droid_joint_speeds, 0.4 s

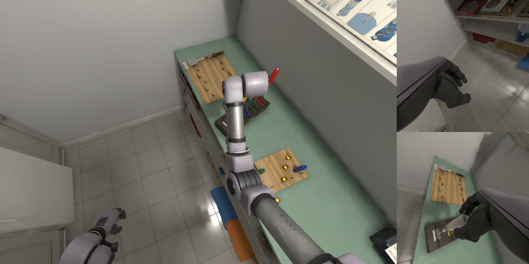R joints 38 -10 87 -18 -90 12, 641 -222 295, -1 1 -100, 97 -23 -2, 38, tips 15 20 124, 23 73 125, 5 73 125, -11 40 64, -27 38 58. L joints -50 28 132 10 -55 20, 195 337 73, -21 0 -98, -98 4 21, 26, tips 15 -26 124, 22 -68 126, 5 -68 126, -11 -40 66, -27 -38 59. Torso joints 619. Base. Camera 222 -7 851, 44 -5 -90, -11 -99 0

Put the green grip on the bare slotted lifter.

[0.04, 0.00, 0.02, 0.00, -0.05, -0.01, 0.60, 0.000, 0.000, 0.000, 0.000, 0.000, 0.000, 0.000, 0.003, 0.000, 0.000, -0.001, 0.003, 0.000, 0.000, 0.000, 0.00, 0.00, 0.00, 0.00, 0.00, 0.00, 0.72, 0.000, 0.000, 0.000, 0.000, 0.000, 0.000, 0.000, 0.000, 0.000, 0.000, 0.000, 0.000, 0.000, 0.000, 0.000, 0.000, 0.000, 0.000, 0.000]
